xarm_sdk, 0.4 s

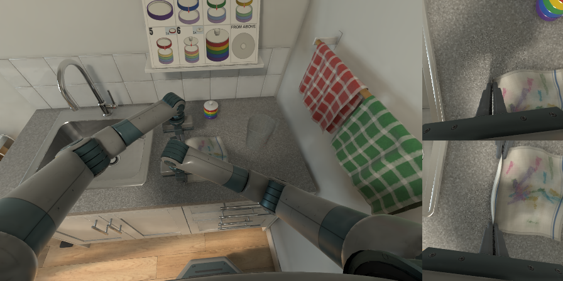R 498 76 927, 15 1 -99, 3 -100 0, 3. L 697 88 927, 6 0 -100, 7 -100 0, 4. Base. Head -5 52. Camera 132 -5 1661, 61 -5 -79, -9 -100 0
right.set_servo_cartesian([498.0, 76.3, 927.5, -179.9, -8.6, 1.8])
right.set_gripper_position(17)
left.set_servo_cartesian([696.5, 87.5, 927.2, 180.0, -3.4, 3.8])
left.set_gripper_position(27)
base.move(0.0, 0.0, 0.0)
head.move(-5.1, 52.1)

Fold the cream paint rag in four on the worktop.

right.set_servo_cartesian([498.6, 41.4, 965.3, -179.9, -18.0, 3.0])
right.set_gripper_position(0)
left.set_servo_cartesian([699.3, 55.4, 966.9, 180.3, -6.3, 4.2])
left.set_gripper_position(0)
base.move(0.1, 0.0, 0.0)
